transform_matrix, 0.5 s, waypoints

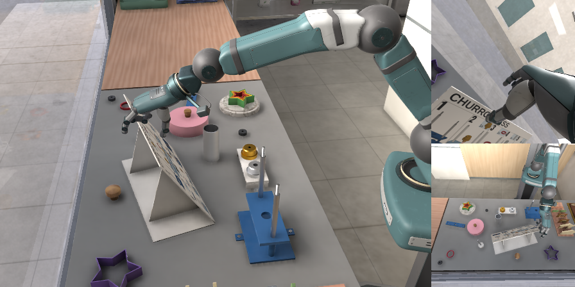R 754 135 293, 30 -11 -95, 89 39 24, 52, tips 15 1 125, 15 93 125, 6 43 74. Base. Camera 387 964 873, 18 -80 -57, -98 -22 -1
matrix: -0.339 0.892 0.298 0.754 0.916 0.385 -0.110 0.135 -0.213 0.236 -0.948 0.293; gripper: 0.052; thumb: 0.015 0.001 0.125; index: 0.015 0.093 0.125; middle: 0.006 0.043 0.074
base: 0.000 0.000 0.000

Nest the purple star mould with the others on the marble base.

matrix: -0.514 0.829 0.223 0.785 0.842 0.536 -0.053 0.307 -0.163 0.160 -0.973 0.288; gripper: 0.053; thumb: 0.015 0.000 0.124
